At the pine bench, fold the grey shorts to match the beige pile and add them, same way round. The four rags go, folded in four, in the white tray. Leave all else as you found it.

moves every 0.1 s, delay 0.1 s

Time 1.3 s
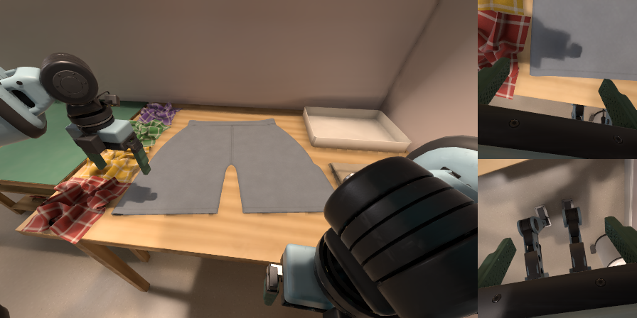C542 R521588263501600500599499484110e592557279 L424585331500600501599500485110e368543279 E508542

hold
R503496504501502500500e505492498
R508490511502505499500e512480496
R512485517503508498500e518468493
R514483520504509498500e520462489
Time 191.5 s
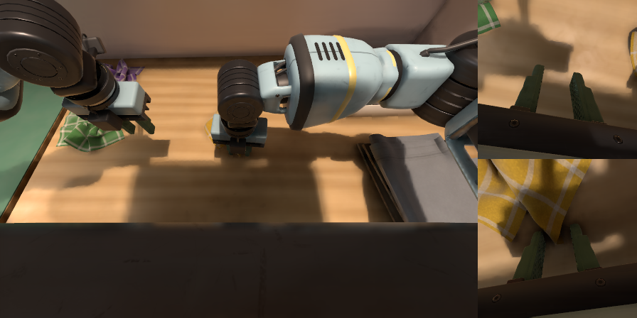C562 R496610309501599510600500490030e572546300 L441586312500598520600500500033e369538273 E500562

R500500500500500500490
hold
R500500500500500500490
hold
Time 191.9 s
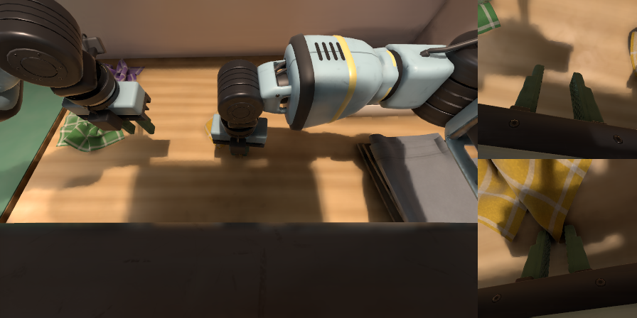C562 R496610309501599510600500490020e572546300 L441586312500598520600500500033e369538273 E500562

hold
hold
R500500500500500500495
R500500500500500500495
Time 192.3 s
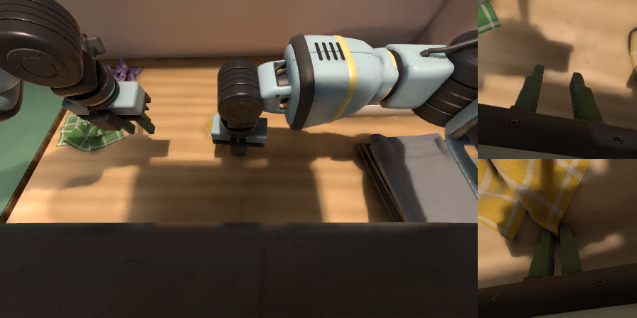C562 R496610309501599510600500490003e572546300 L441586312500598520600500500033e369538273 E500562

hold
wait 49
R501498500
R505489499500497500500e507490499
R510481499500494500500
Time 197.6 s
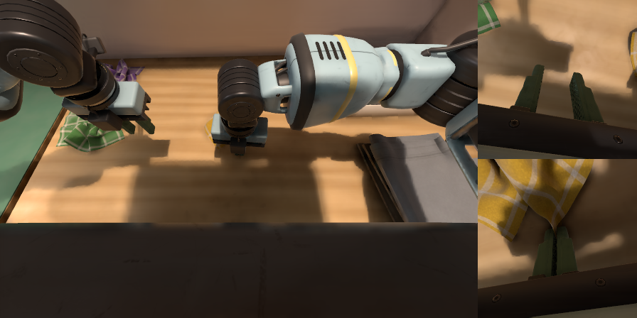C562 R497609309501599510600500492003e573544299 L441587312500598520600500500033e369538273 E500562

R513481499500492502500
R515487499500491503500
R516492500499492505500
R516495500499492506500 L501500500500499500500
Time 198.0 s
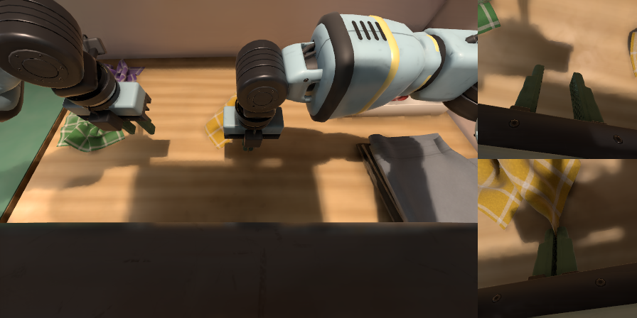C562 R503603309495599509600504504003e582542297 L441587312500598520600500500033e369538273 E500562

R517497501499493507500 L508501500499495500500
R517498501499493507500 L517501501499491500500
R518498502499493507500 L521502502499489500500
R519498501499493507500 L521504502499489500500
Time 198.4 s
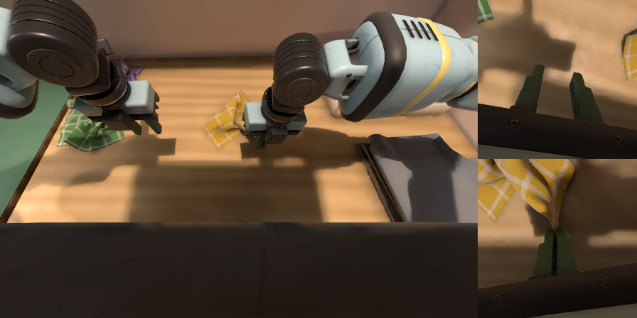C562 R509602309485599507598514513003e592543294 L445587312499598519600500509033e372538276 E500562

R520498502499493507500e529503484 L521505501499489500500
R520499503499492508500e530502482 L522505502499488500500
R521499503499492508500 L523506502499489500500
R521499503499493507500 L523507502499489500500
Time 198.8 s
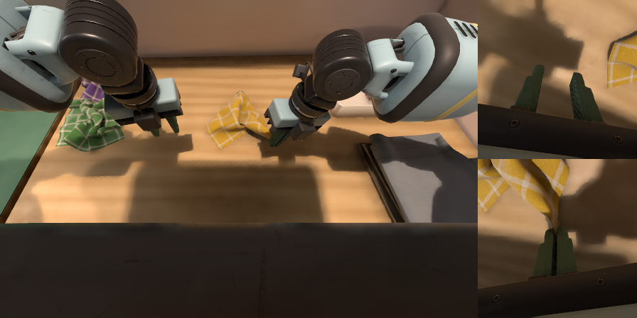C562 R518600310474596503594525524003e605544287 L455589313496598517597500526033e382538284 E500562

R513500502 L523508501499489499500
R504500501 L524509502499489499500
R500499500500500500500 L524509502499489500500e525502514
R500500500 L524509502499489500500e526502513
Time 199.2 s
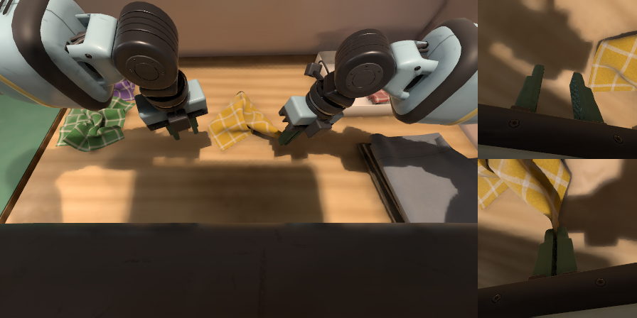C562 R523600310469595501591529528003e611546282 L465592314494599514591500541033e392540291 E500562

L526510502500490500500e526504512
L526512502500492500500e527506511
L526514502500493499500e526507509
L524514502500493499500
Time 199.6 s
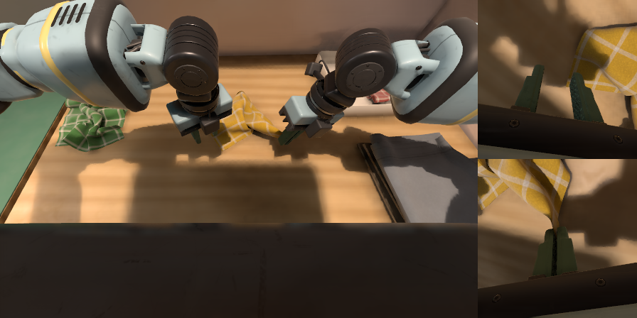C562 R523600310469595501591529528003e611546281 L476597315491599512584501554033e403541296 E500562

L515509502
hold
L500499500501500500500
hold
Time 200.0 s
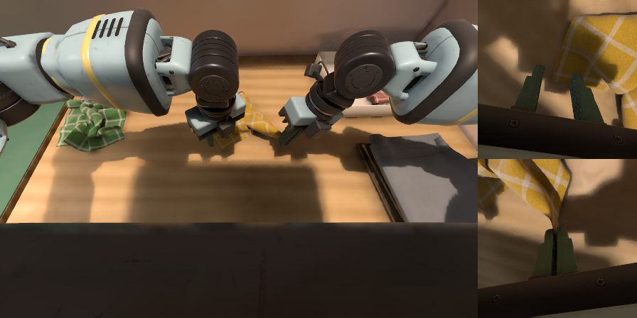C562 R523601310469595501591529528003e611546282 L481601315491599512581500558033e410544298 E500562

hold
L502506501500501500500
L505513502500502500500
L507515502500503500500
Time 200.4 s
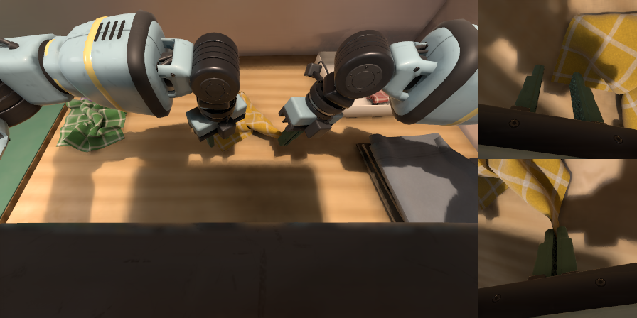C562 R523601310469595501591529528003e611546282 L482602315491599513582500557033e410544298 E500562

L507514502500503500500
L507514502500503500500
L506514502500503500500
L504509502
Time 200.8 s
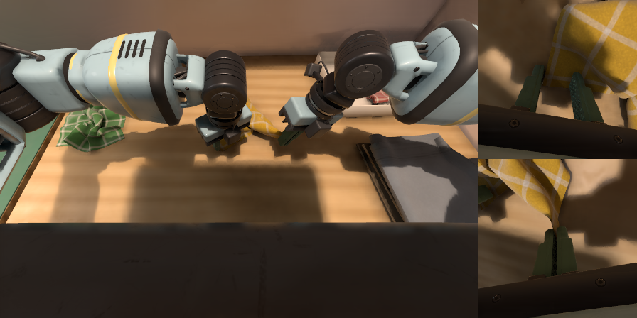C562 R523601310469595501591529528003e611546282 L485608316492599513585500553033e413548299 E500562

L501506500499501500490
L500506500499500500490
hold
L498506499500500501503
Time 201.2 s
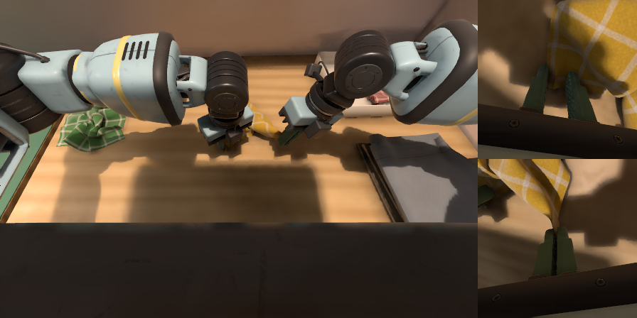C562 R523601310469595501591529528003e611546282 L486608317493599513585499553023e414549299 E500562

L498506499500500501495
L499506499499500501500
hold
hold
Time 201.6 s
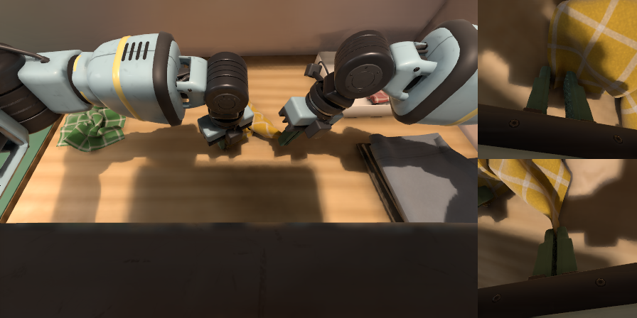C562 R523601310469595501591529528003e611546282 L486608317493599513585499553018e414549299 E500562

L498506499499500501492
hold
L498506499499500501503
hold
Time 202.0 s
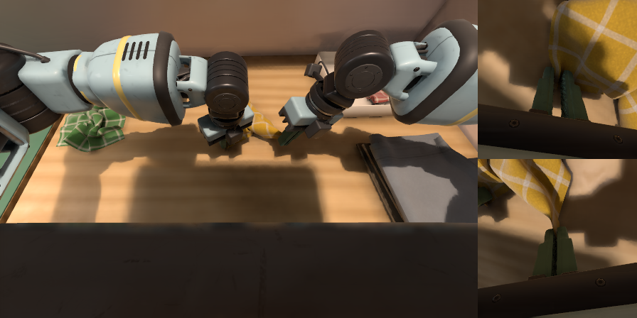C562 R522601310469595501591529528003e611546282 L486608317493599513585499553011e414549299 E500562

L499506499500500501494
hold
hold
hold
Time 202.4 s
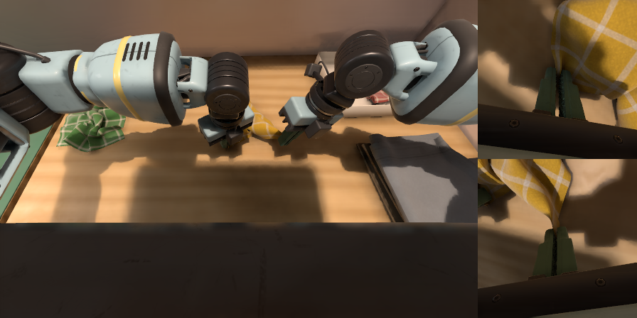C562 R523601310469595501591529528003e611546282 L486608317493599514585499553006e414549299 E500562

hold
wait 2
L498506500499500501490
hold
hold
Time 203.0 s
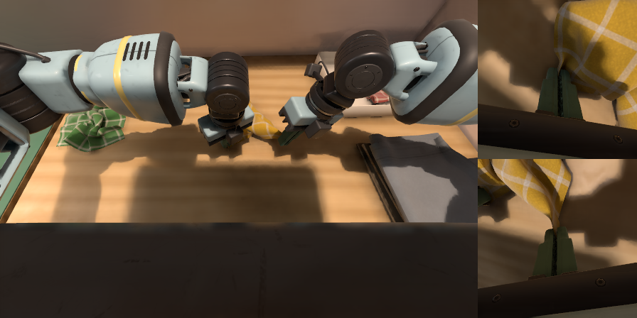C562 R523601311469595501591529528003e611546282 L486608317492599513585499553002e414549299 E500562

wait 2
L498505499
L496497499
L494487500
L494479501e492487499
L494478500e493485499
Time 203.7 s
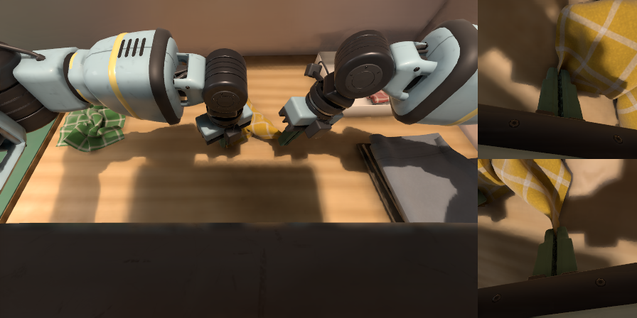C562 R523601310469595501591529528003e611546281 L485606317492599513585500553002e413547299 E500562

L497486500
L499495500
hold
hold
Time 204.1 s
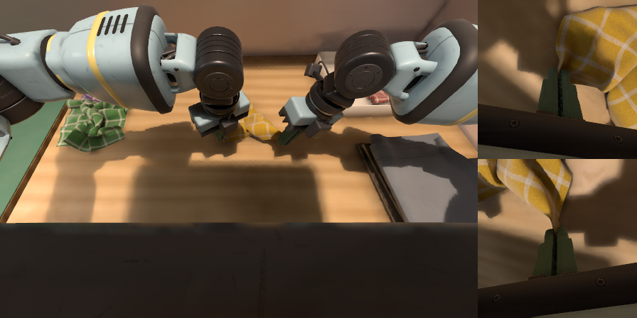C562 R523601310469595501591529528003e611546282 L483600317492599513585500553002e412543299 E500562

hold
R498486501498499500500 L496491498497503495500
R497473502496499500500 L493482496494507491500
R496467503495499500500 L491476496493508489500
